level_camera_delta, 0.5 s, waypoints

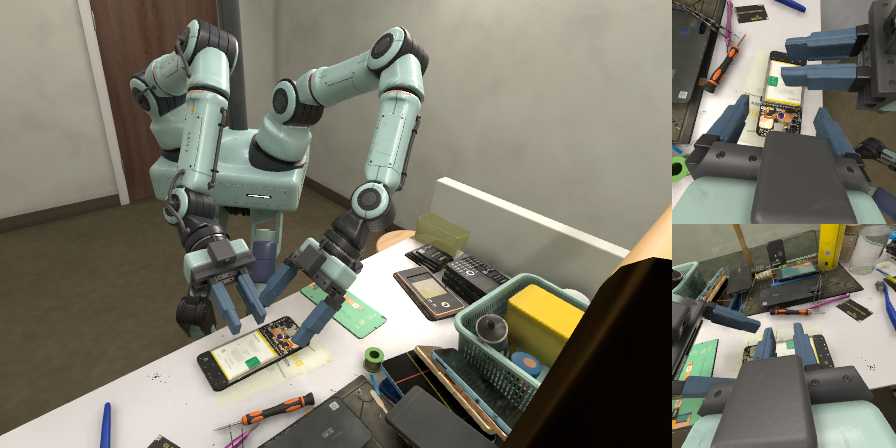R -97 406 423, 56 36 -74, -79 0 -61, 28. L -47 431 458, -58 68 -45, -61 0 79, 94. Camera 477, 4 49 87, 100 -8 0

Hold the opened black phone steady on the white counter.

R500500500 L495530498500499500500
